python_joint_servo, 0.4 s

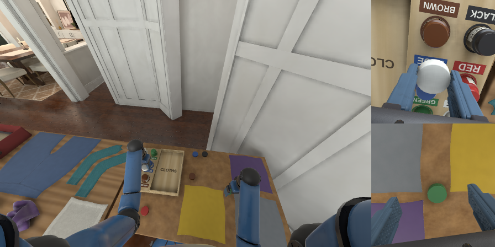R joints 16 -14 128 0 -113 -16, 337 -286 118, 0 0 -100, 0 100 0, 94. L joints 4 12 98 0 -110 -14, 515 247 109, -1 0 -100, 17 98 -1, 43. Torso joints 725. Base. Camera 132 -3 875, 71 -3 -71, -4 -100 0
right.servo_j([0.280, -0.245, 2.236, 0.004, -1.978, -0.279])
right.gripper.move(0.094)
left.servo_j([0.075, 0.217, 1.705, 0.004, -1.924, -0.249])
left.gripper.move(0.043)
torso.move(0.725)
base.move(0.000, 0.000, 0.000)

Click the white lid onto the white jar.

left.servo_j([0.121, 0.464, 1.340, 0.006, -1.790, -0.296])
left.gripper.move(0.033)
